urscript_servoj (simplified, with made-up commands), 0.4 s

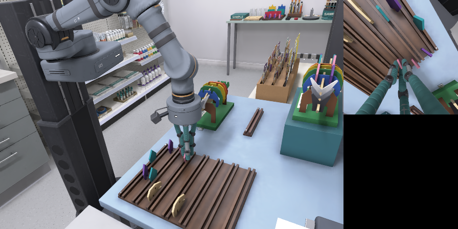R joints 75 -72 64 87 -9 34 -90, 517 -176 844, 0 0 -100, -98 22 0, 11. Torso joints 853. Base. Camera 696 -759 1342, -31 81 -49, 95 30 -9
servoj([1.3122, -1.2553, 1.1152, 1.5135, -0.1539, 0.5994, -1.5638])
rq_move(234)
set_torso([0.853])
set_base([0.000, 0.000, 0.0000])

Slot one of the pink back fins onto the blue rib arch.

servoj([1.3307, -1.2793, 0.9999, 1.5440, -0.1812, 0.6976, -1.5846])
rq_move(255)
set_torso([0.847])
set_base([0.000, 0.000, 0.0004])
